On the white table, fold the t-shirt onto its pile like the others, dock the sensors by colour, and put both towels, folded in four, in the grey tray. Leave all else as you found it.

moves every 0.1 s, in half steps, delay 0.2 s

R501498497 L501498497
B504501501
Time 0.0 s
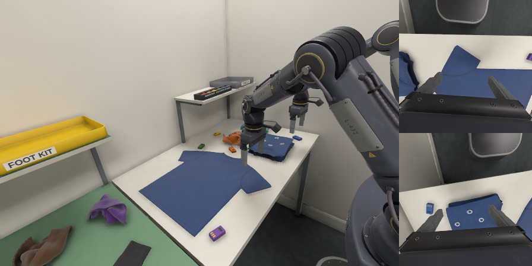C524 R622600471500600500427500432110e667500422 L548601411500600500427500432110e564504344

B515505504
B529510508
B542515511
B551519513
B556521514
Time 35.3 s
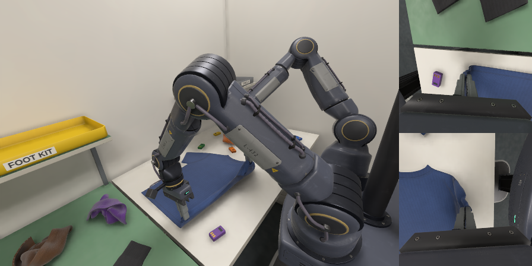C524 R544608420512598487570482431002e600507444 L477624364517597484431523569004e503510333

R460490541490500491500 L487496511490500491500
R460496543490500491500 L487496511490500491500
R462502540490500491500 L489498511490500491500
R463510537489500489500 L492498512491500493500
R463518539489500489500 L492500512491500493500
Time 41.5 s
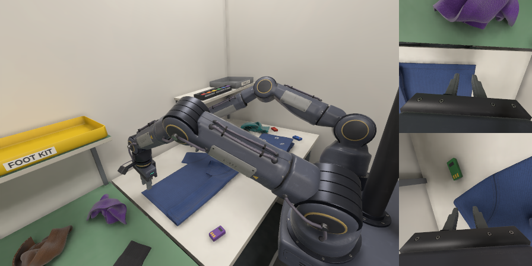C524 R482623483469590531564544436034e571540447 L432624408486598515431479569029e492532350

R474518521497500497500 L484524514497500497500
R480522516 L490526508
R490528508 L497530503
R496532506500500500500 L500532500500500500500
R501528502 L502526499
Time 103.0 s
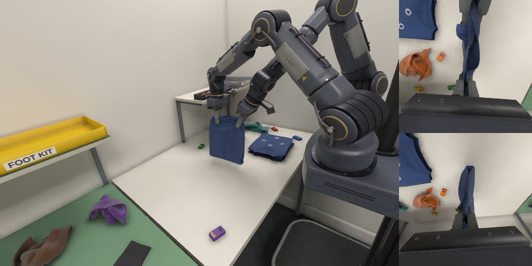C524 R541575446464588531434500425008e620471429 L519576465499600500434499425007e559482406

R530476506507498495500 L528476507506498493500
R538480505505498496500 L537480503505498496500
R548482501505498496500 L546482502505498496500
R556484501505498496500 L555484503505498496500
R562486500503498497500 L560484501506498498500
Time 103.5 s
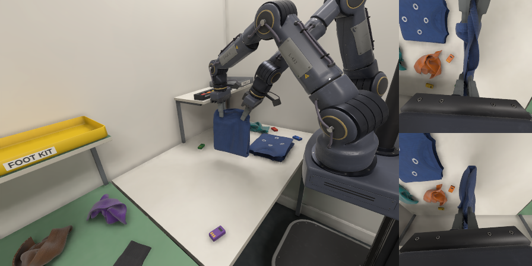C524 R549569447468588536436507424008e627467429 L527570466504600505436507424007e561478402

R565488503503498497500 L565486502506498498500
R570488504505498496500 L569486502505496496500
R572488505505498496500 L572488503
R571490508503498497500 L570490506503498497500
R572492509503498497500 L572492509505498496500
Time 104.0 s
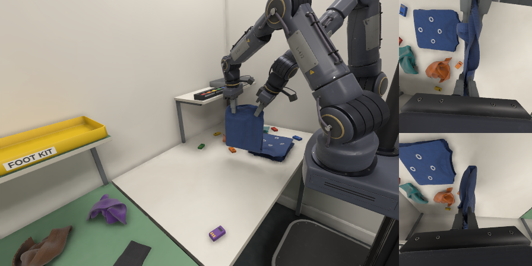C524 R565566448469587538438512423008e640462430 L543567467507599509438511423007e567472398

R567494513505498496500 L567492513505498496500
R564494517505498496500 L564494517505498496500
R558496523505500496500 L555496522505498496500
R551496528504500494500 L548498527505498496500
R546498532 L544498533505498496500
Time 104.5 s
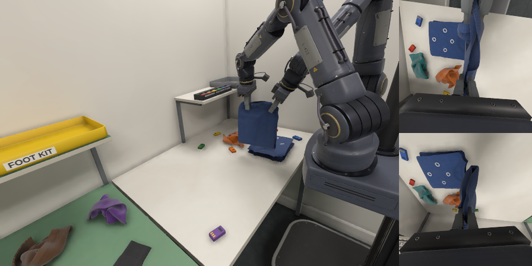C524 R582565453471587540439516422008e654459434 L560566471510599513439516422007e573470397

R542498533503500497500 L541498536
R543500535503500497500 L542496538505500496500
R544498537504500494500 L541498536
R542498538 L540498538506500498500
R544498539502500495500 L543500540506500498500
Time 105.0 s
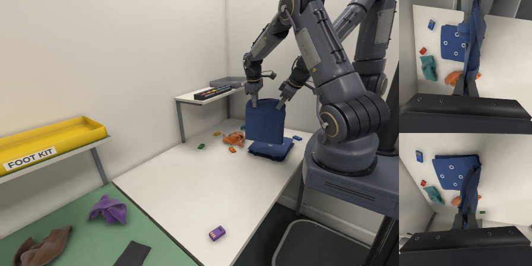C524 R593565462474587543440520422008e663458441 L571566480512598516441520422007e577472402

R546500538502500495500 L543498540505500496500
R544498539504500494500 L543498540505500496500
R543498540505502496500 L543498540
R543498540505502496500 L543498540506500498500
R544498539 L543498540505500496500
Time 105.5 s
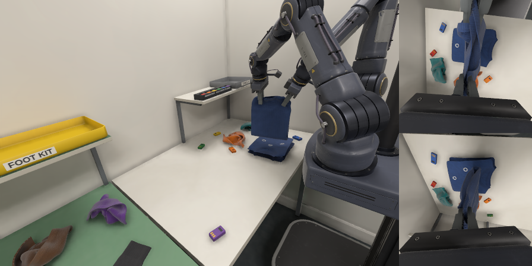C524 R604565473477587545441524423008e673460449 L581566491515597519441524423007e581475409

R544498539502500495500 L543498540505500496500
R542500538502500495500 L540498538506500498500
R540500538504502494500 L537498537506500498500
R540500538 L538500539
R539500541503500497500 L536502540503500497500
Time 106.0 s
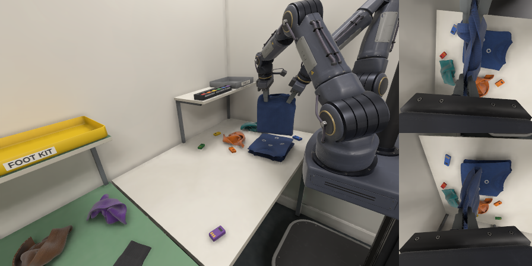C524 R614565484481586547441528424008e685463456 L592566502517596522441528424007e585480416

R537500542503500497500 L537502542505500496500
R535502542505500496500 L535502542
R532502541505500496500 L533502543506500498500
R532502541503500497500 L531502544
R532502539503502497500 L527502539505500496500
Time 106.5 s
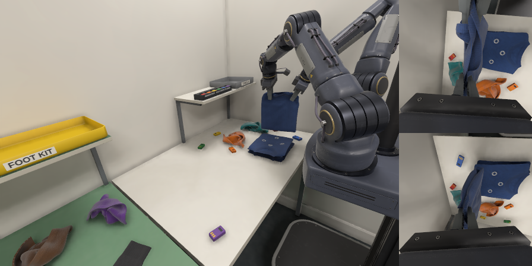C524 R624566496483586549442532425008e695467459 L602567513519595525442531425007e590487424

R528502534503502497500 L525502533
R519502523503500497500 L517502523
R511500513e505504502 L512500515
R506498504
hold
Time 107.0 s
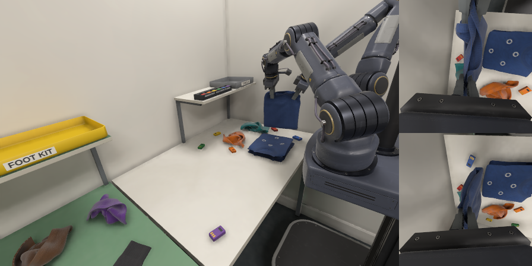C524 R630567504485585550443534425008e698469459 L607568521521594526443533425007e593494430

hold
L499496498502498499500
hold
L499498498502500499500
hold
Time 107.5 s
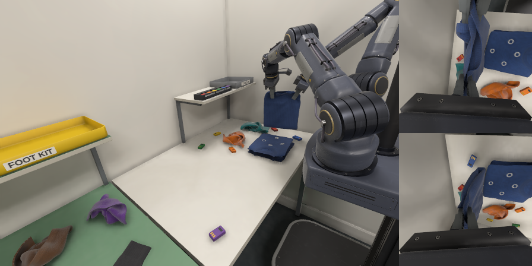C524 R630567504485585551443534425008e698469459 L607568522521594527443534425007e593494429

hold
hold
R501498497
hold
hold
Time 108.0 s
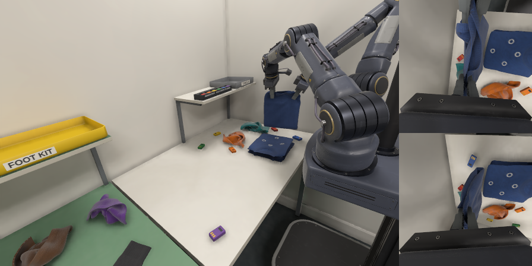C524 R630567504485585551443534425008e698469459 L607568522521594527443534425007e592494429

hold
hold
hold
hold
R500502494 L499502496
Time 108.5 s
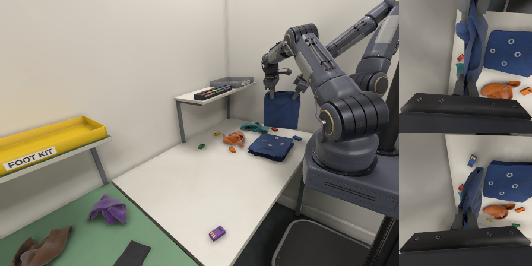C524 R630567504485585551443534426008e698469459 L607568522521594527443534425007e592494429

R497508493 L497508493502500499500
R494518489503500497500 L494516489504500499500
R490524485 L491524486
R486532480505500496500 L487532481503500497500
R485534478506500498500 L483534478505500496500
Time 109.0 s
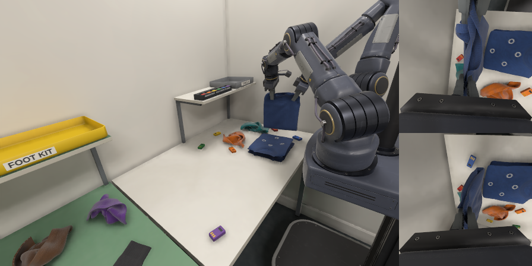C524 R629570503486585552443536426008e689465457 L606571520521594528443535426007e591493429

R485534476505500496500 L483534477507500495500
R485532476507500495500 L482534475509500495500
R484534474508500493500 L482532475509500495500
R483534472508500493500 L481530473509500495500
R481532471507502495500 L481532473508500493500
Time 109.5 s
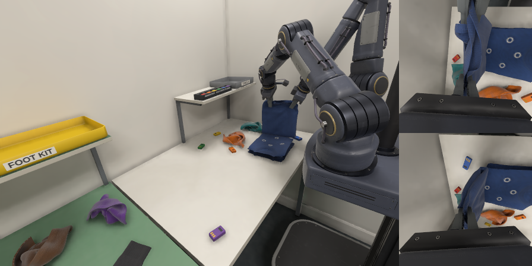C524 R624580497490582557445543428008e658460450 L602581515525591533445542428007e584490426

R481530471507502495500e402520479 L481530471508500493500
R481530471507500495500e405524474 L479530472509500495500
R481528471507500495500 L479528472509500495500
R483526472507500495500 L482524475507500495500
R485522476507500495500 L483520478507500495500
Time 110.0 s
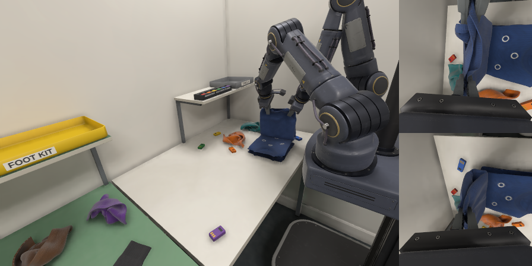C524 R619588491494579562447550431008e632465444 L597589508530587539447549431007e574490423

R489514483 L489514483505500496500
R493508488501500497500 L491510488
L498502494
hold
hold
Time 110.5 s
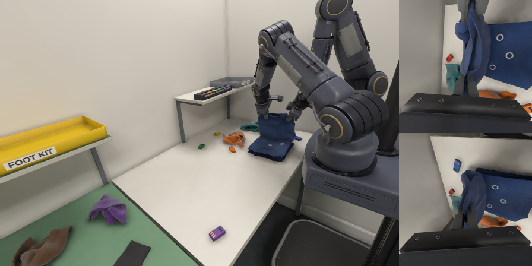C524 R617592487496577564448553433008e623469440 L594593504532585542448553433007e568491421

hold
R501498497
hold
Re515502494 Le505504496
Re529504491 Le508506493
R502498499e541506491 L501496497e507510489
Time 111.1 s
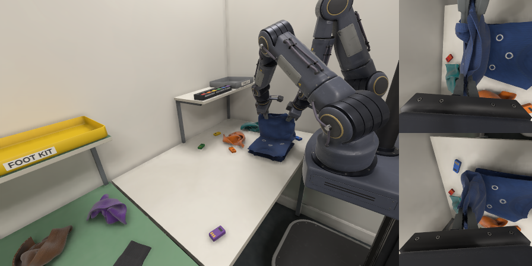C524 R616592487496577564448553433008e624469439 L594593504532585542448553433007e568491421

R502496499e551506494 Le503512486
Re559510497 Le505516485
Re567514503 Le507520485
Re574518509 Le506522483
Re578524514 Le506524483
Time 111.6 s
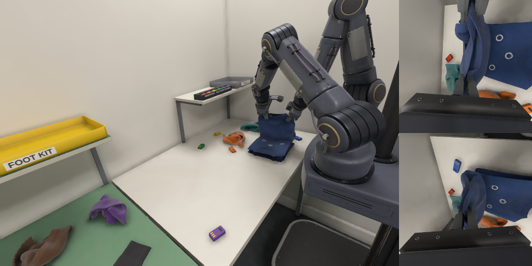C524 R616592487496577564448553433008e638471438 L594593504532585542448553433007e570495418

Re577528518 Le508524482
Re575532523 Le509526484
Re573536524 Le507526485
Re563536521 L500498500e505524485
R501500497e552536519 Le504522488
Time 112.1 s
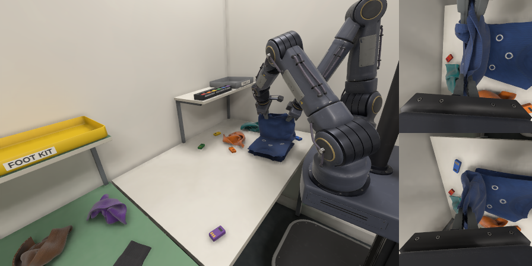C524 R617592487496577564448553433008e658479444 L594593504532585541448553433007e572501413

Re540530515 Le503520490
Re530526512 L501500497e504516492
Re520518508 Le502512495
R501500497
hold
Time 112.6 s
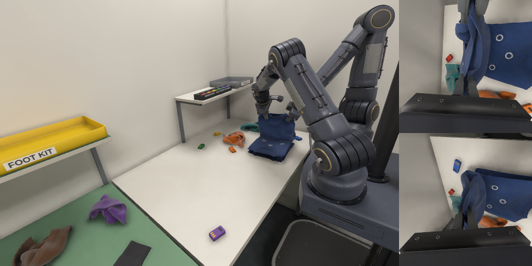C524 R617592487496577564448553433008e669486448 L594593504532585542448553433007e574506411

hold
hold
L499500498
hold
R499500496 L499500498
R497502493502500499500 L498502494502500499500
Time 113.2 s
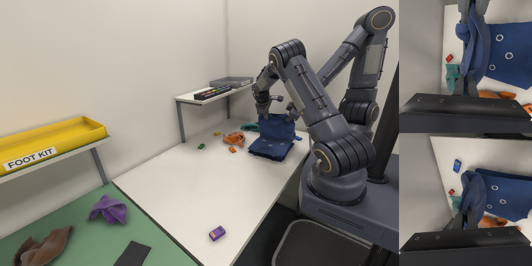C524 R617592487496577564448553433008e669486448 L594593504532585542448553433007e574506411

R493506488 L491506488504500499500
R489512483503500497500 L487512481505498496500
R483518477505500496500 L483518477507498495500
R479522472507500495500 L479522472507500495500
R478524470507500495500 L476524470507500495500
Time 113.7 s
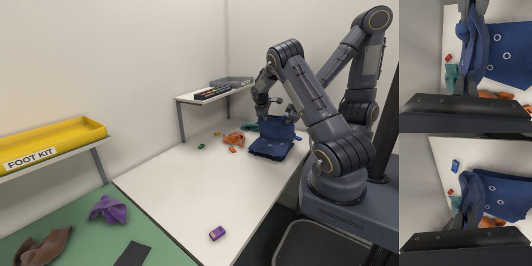C524 R614595484497575566449556434008e660486442 L592596501534583544450556434007e569506408

R478526470507500495500 L478526470507500495500
R477528468507500495500 L478528470507500495500
R480526469507500495500 L478526470507500495500
R481526471505500496500 L479526472507500495500
R481528471504500494500 L479528472509500495500
